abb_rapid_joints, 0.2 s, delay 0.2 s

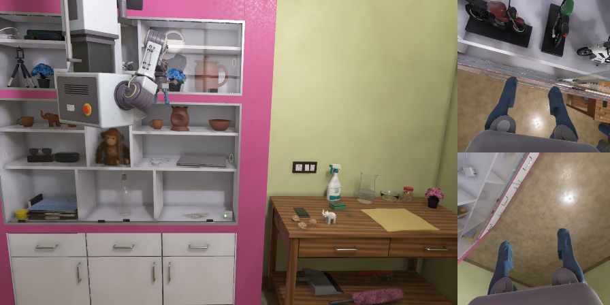R joints 152 -5 48 88 40 -63 9, 368 -16 704, 0 0 -100, 0 -100 0, 72. L joints 169 -14 -77 88 -66 -51 31, 307 443 913, 47 34 -81, 58 -81 0, 50. Torso joints 829. Base. Camera -821 -1188 790, 83 52 -21, 54 -84 3
T_ROB_R: MoveAbsJ [152.0,-5.2,48.0,88.4,40.3,-62.8,8.8], vmax, fine, tool0;
T_ROB_R: g_MoveTo 72.0;
T_ROB_L: MoveAbsJ [168.8,-14.1,-77.5,87.9,-65.6,-51.1,31.5], vmax, fine, tool0;
T_ROB_L: g_MoveTo 50.3;
Set_torso [829.4];
Set_base [0.0,0.0,0.0];

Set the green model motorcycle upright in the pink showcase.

T_ROB_R: MoveAbsJ [152.0,-5.2,48.0,88.4,40.3,-62.7,8.8], vmax, fine, tool0;
T_ROB_L: MoveAbsJ [169.7,-15.5,-79.5,90.2,-67.3,-51.9,30.5], vmax, fine, tool0;
